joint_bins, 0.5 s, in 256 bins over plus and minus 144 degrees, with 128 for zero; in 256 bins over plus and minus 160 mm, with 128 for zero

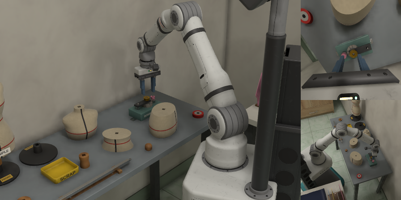R joints 42 37 91 0 52 -2, 490 -391 112, -1 1 -100, 65 76 0, 42. Torso joints 371. Base. Camera -138 1316 984, 30 -84 -45, -94 -33 -2

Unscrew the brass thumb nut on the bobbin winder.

128 129 128 128 126 128 96 128 128 128 128
